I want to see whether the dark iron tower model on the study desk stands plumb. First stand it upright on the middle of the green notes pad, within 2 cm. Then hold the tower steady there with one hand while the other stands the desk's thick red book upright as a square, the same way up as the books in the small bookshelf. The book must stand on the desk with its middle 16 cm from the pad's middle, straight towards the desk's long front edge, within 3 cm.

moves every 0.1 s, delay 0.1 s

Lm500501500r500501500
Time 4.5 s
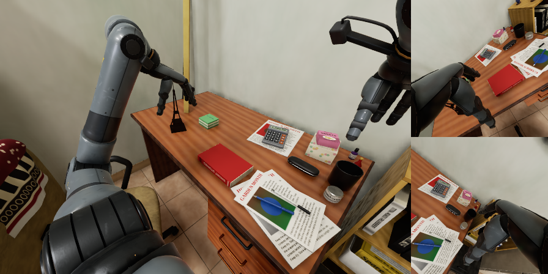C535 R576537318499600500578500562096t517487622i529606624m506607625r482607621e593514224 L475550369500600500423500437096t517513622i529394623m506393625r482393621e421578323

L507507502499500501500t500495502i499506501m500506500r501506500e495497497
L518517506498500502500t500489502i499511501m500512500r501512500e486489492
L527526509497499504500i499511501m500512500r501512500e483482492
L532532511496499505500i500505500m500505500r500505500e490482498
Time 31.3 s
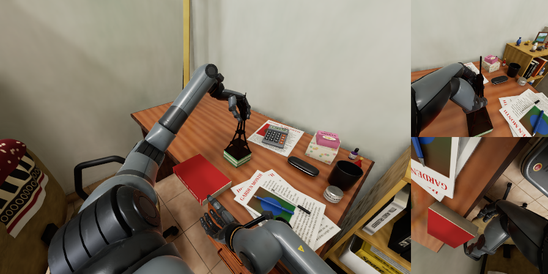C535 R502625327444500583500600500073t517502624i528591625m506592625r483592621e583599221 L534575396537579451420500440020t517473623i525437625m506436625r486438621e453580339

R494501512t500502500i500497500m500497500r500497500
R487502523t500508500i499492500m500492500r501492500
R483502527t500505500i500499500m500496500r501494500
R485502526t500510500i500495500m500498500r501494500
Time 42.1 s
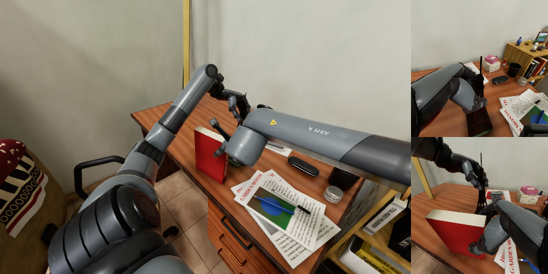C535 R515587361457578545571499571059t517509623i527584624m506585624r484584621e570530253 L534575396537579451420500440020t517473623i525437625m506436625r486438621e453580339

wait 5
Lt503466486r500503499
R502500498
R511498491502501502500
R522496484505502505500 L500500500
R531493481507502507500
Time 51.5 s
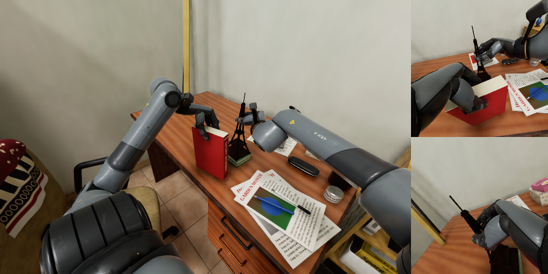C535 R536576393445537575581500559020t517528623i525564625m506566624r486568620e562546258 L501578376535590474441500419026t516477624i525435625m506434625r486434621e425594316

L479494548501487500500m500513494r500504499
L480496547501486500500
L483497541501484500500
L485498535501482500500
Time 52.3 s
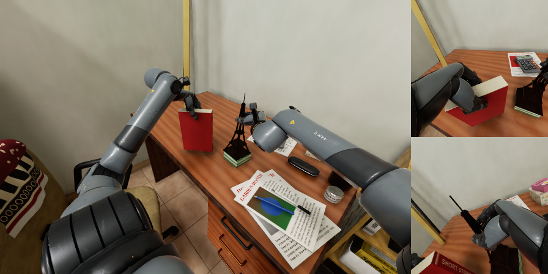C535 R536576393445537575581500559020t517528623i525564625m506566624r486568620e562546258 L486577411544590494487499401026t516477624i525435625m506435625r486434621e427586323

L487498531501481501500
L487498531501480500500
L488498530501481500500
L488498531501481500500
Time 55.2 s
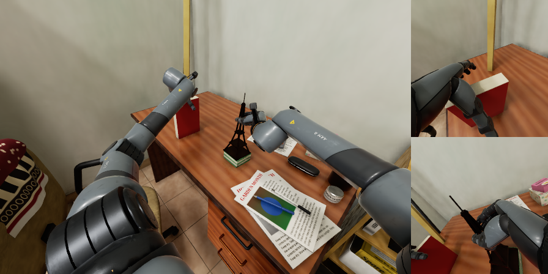C535 R536576393445537575581500559020t517528623i525564625m506566624r486568620e562546258 L472583447535590525557500418096t517536608i532370607m506369608r480370604e439576336

L496489497t500501498
L492479494
L489473492t500501499
R500500499 L488472492
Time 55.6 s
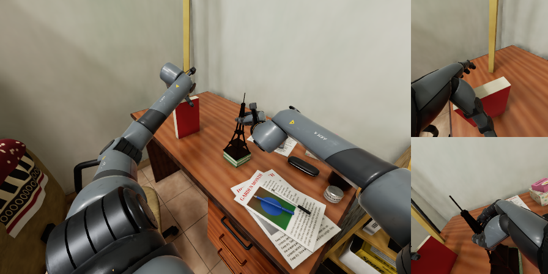C535 R536576393445537575581500559020t517528623i525564625m506566624r486568620e562546258 L469576445535590525557501418096t517537606i532370606m506369608r480369604e437574336

L489474493
L491478494
L495487496
hold
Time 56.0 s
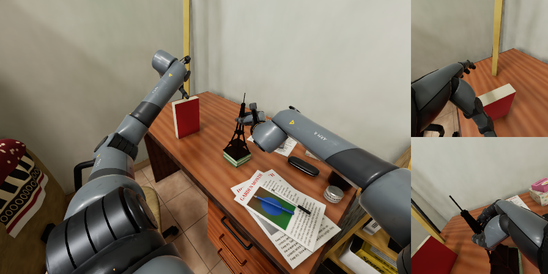C535 R536576393445537575581500559020t517528623i525564625m506566624r486568620e562546258 L465567443535590525557500418096t517537606i532370606m506369608r480369604e436571336

hold
hold
hold
Rt503522493i499486495m500491497r500498500 L504497484501503503500t500497502i499504504m500504503r500504503
Rt501507499i500496499m500497499r500499500 L508495468501506507500t500493507i499510508m500509508r501509508
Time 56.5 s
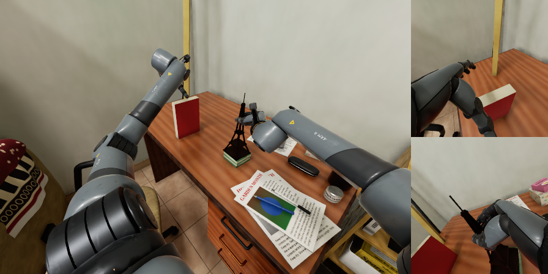C535 R536576393445537575581500559020t517528623i525564625m506566624r486568620e562546258 L466566440534591525556502417096t517537606i532370607m506370608r480370605e434572335

Rt500499500i500501500m500501500r500501500 L510493457502508509500t500488510i498513511m500512510r501512510e481511485
Rt500499500i500502500m500502500r500502500 L512492452502510510500t500489508i499507505m500510508r501510508
R500500500t500499500i500502500m500502500r500503500 L513492448501511511500t500495504i499506504
Rt500499500i500502500m500502500r500503500 L513492447501511511500
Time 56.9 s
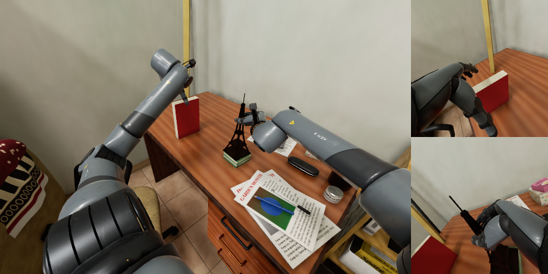C535 R536576393445537575581500559025t517525623i525566625m506568625r485569620e562546258 L471563420524594524543512410096t517525616i530382616m506382618r481382615e426578328

Rt500495500i501507500m500506500r499506500 L514491447501511512500
Rt500488500i501512500m500511500r499512500 L514492448501511512500t500499499
Rt500486500i501515500m500514500r499514501 L516494448501512512500t500499500e490501491
R502498498m500510500 L518497450501512512500m500501500e491498493
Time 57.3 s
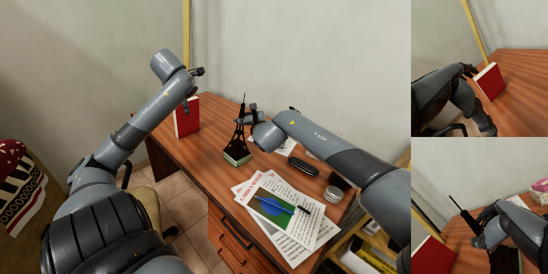C535 R536576393445537575581500559046t517515624i526578625m506578625r484581621e562546258 L477560398511596525525521405096t517524616i530384618m506382619r481383615e422580323

R509494489t500495500r500503500 L524505457501513513500t500499500e493495496
R517488477r500499500 L531514466501513514500
R525485467 L537521473501513514500
R527484462499501500500 L539523477501513513500
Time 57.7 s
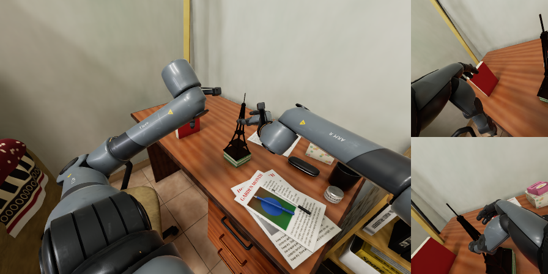C535 R542572385446537575581500559056t517510623i527583625m506583625r484584621e576541252 L489565382496596527502527404096t517523617i530384618m506383619r481383615e419577322

R527485458497502499500e542480467 L539525478501514513500
R526487456497502498500e537479465 L538526479502514513500
R526488455496503498500 L538526480502513513500e507469516
R526490455496503498500 L538526479502513512500e512463518
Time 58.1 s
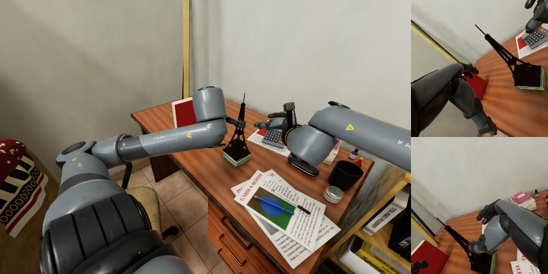C535 R554566366450541576583500555056t517510624i527583625m506583625r484583621e592534237 L505577373481593532477528407096t517523617i530384618m506383619r481383615e421566328

R525491456496503498500 L537525480501513512500e520464520
R523492457495504498500 L535524481501513512500e529484521
R523491457495504497500 L536524481502513511500e534509520
R524491456495503497500 L538526480502513511500e542525519
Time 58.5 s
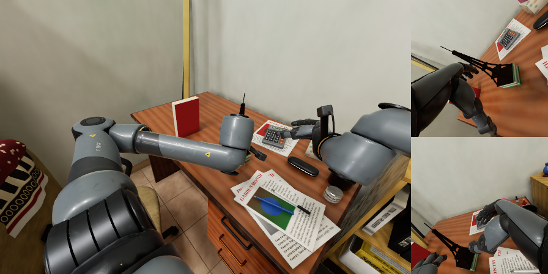C535 R564562347456547576587500550056t517510624i527583625m506583625r484583621e601527220 L520588366470587539455524414096t517523617i530384618m506383619r481383615e433559337

R525490455496504498500 L539526479502514512500
R526491454496504498500 L539525480502514513500
R525490456495503498500 L535523490502513513500
R524490457495504498500 L531523503502514513500
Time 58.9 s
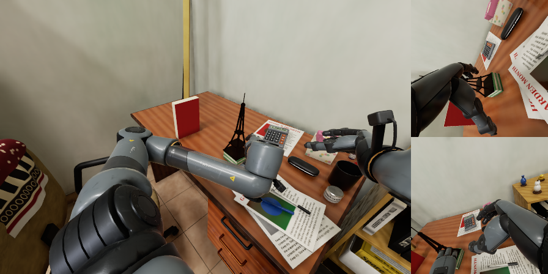C535 R575558327462553576590500545056t517510624i527583625m506583625r484583621e605521200 L536598359462579549435515425096t517523617i530384618m506383619r481383615e451570342

R521492462496503498500 L525521520502513513500
R517493468497502498500 L520518534502513512500
R511496481497501499500 L516515538502512510500
L512513535501510509500
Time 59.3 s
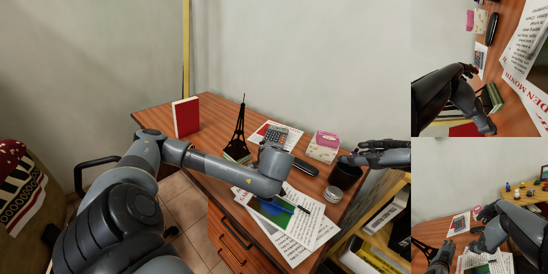C535 R583555314466557575591500541056t517510624i527583625m506583625r484583621e605519185 L545606371458569559421503439096t517523617i530384618m506383619r481383615e457571343

R500500500 L507508523501506505500
R500500500500500500500
R500500499
hold
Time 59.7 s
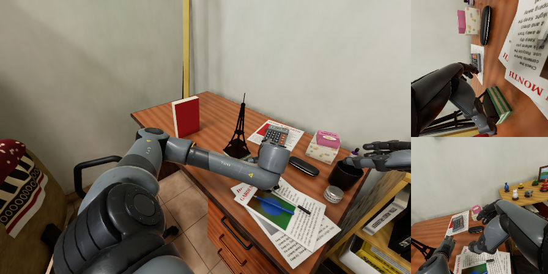C535 R583555314466557575591500541056t517510624i527583625m506583625r484583621e605519185 L547608377458566561418500443096t517523617i530384618m506383619r481383615e458570343

hold
R500500501
L500500501
R500500500 L500500501
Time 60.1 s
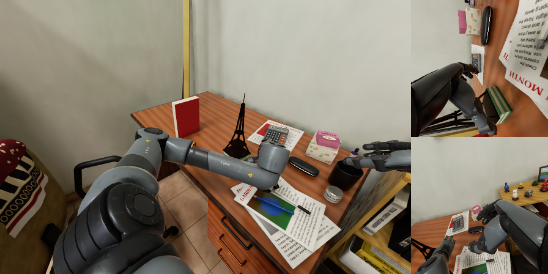C535 R583555314466557575591500541056t517510624i527583625m506583625r484583621e605519185 L547608377458567561418500443096t517523617i530384618m506383619r481383615e458570343

hold
hold
L494507508
L488515516e488495499
L484519520
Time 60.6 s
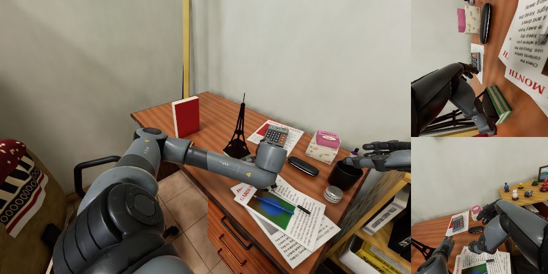C535 R583555314466557575591500541056t517510624i527583625m506583625r484583621e605519185 L545611380458567561418500443096t517523617i530384618m506383619r481383615e456570343

L484519521
L485518519499501500500
L487515517
R500500500 L492509510
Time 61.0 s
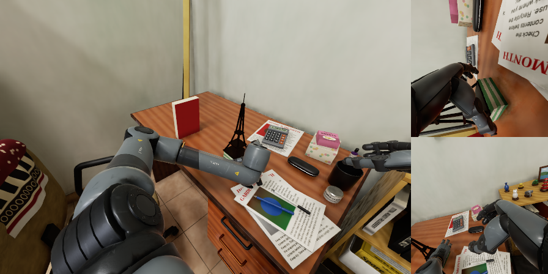C535 R583555314466557575591500541056t517510624i527583625m506583625r484583621e605519185 L538619389458567561417499444096t517523617i530384618m506383619r481383615e450569342

hold
hold
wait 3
L501499499
hold
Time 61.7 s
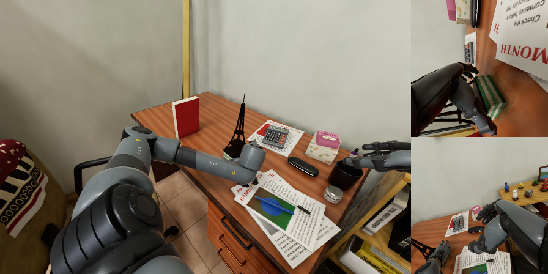C535 R583555314466557575591500541056t517510624i527583625m506583625r484583621e605519185 L537620390458567561417500444096t517523617i530384618m506383619r481383615e450569342

hold
hold
Lt500494503i499506503m500505503r501506504
Lt500489506i499511506m500511506r501512506
Li499511506m500511505r501513505
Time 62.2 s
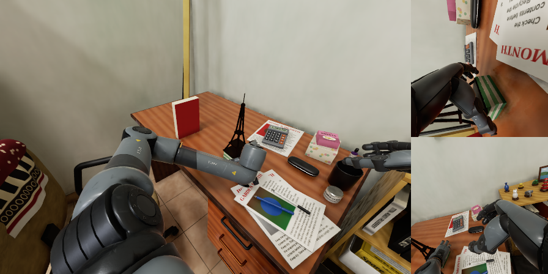C535 R583555314466557575591500541056t517510624i527583625m506583625r484583621e605519185 L538619390458567561417500444096t517520618i530387619m506386620r481386617e450569342

Li499510504m500511503r501512503
Lt499500500i499511502m500511501r501510501
Lt500501499i500498499m500512500r501510500
Lt500491502i500498500m500500501r500500499
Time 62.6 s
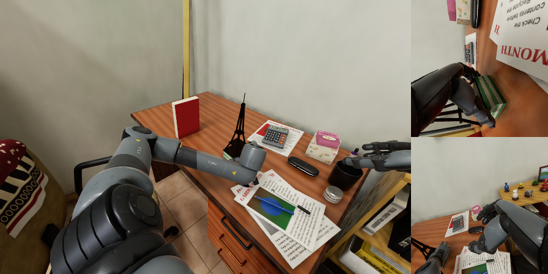C535 R583555314466557575591500541056t517510624i527583625m506583625r484583621e605519185 L538619390458567561417500444096t517513622i528400624m506401625r483401621e450569342

Lt501478505i500505502m500500501r500497500
Lt501465504i499517504m500504501
Lt501465502i499520504m500509500r500499500
Lt502462501i498524503m500515499r500502500
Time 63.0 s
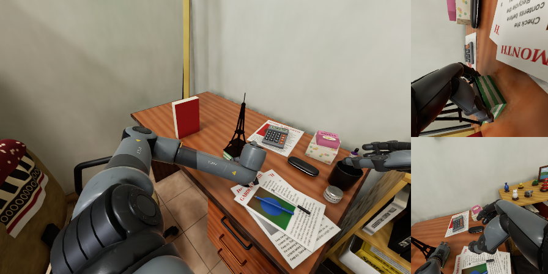C535 R583555314466557575591500541056t517510624i527583625m506583625r484583621e605519185 L538619390458567561417500444087t516503624i529398625m506401625r483400621e450569342

Lt502464501r501506500
Li498524503
Lt503463501
Li499520503
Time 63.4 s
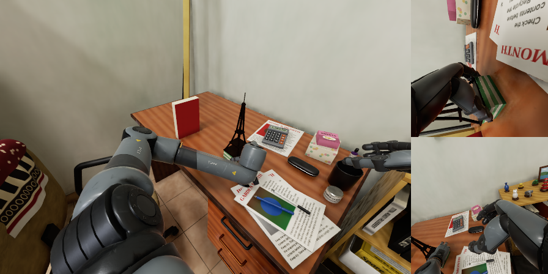C535 R583555314466557575591500541056t517510624i527583625m506583625r484583621e605519185 L538619390458567561417500444086t515504624i528401625m506402625r483406621e450569342

hold
hold
L498500507
L496501514
L495501521
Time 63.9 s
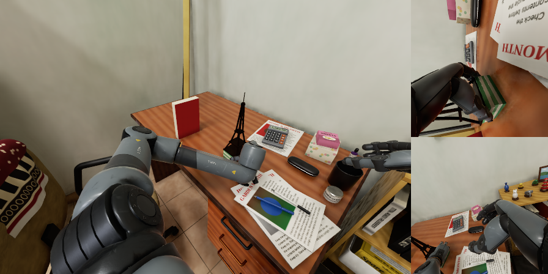C535 R583555314466557575591500541056t517510624i527583625m506583625r484583621e605519185 L537619392458567561417500444086t515503624i528400625m506402625r483406621e449568342

L494501526500499500500t505463501i498522503
L492501532
L491501536
L491502538e502495502
